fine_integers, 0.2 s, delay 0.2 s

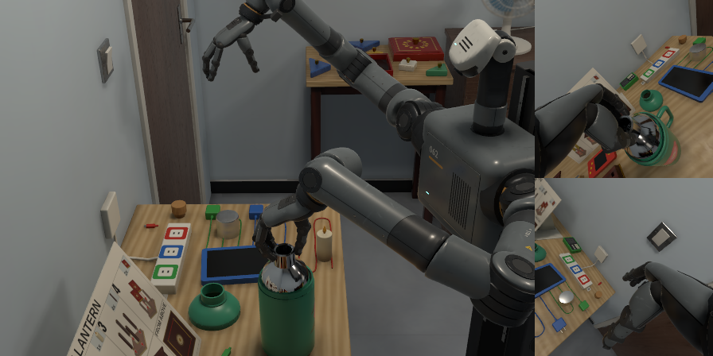R 471 -490 1184, -1 0 -100, 100 -3 -1, 96, tips 17 -13 122, 29 106 123, 6 107 125, -18 107 121. L 531 67 1031, 0 0 -100, -87 50 0, 33, tips 18 -20 124, 25 -68 125, 6 -71 125, -14 -62 121. Camera 862 1085 1818, -25 -83 -51, -95 31 -4
47073,-49021,118448,-22509,-21875,93,9600,1686,-1269,12194,2906,10595,12350,560,10699,12462,-1797,10678,12109,53080,6680,103120,15735,-27159,-5,3337,1813,-1987,12378,2545,-6829,12495,560,-7119,12515,-1395,-6232,12102

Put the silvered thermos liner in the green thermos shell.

47046,-49028,118460,-22518,-21874,94,9600,1682,-1266,12195,2905,10593,12350,560,10697,12462,-1797,10676,12109,53083,6676,101437,15743,-27159,17,1845,2246,-5713,11064,2358,-4715,11787,560,-5540,11938,-1421,-6223,12106
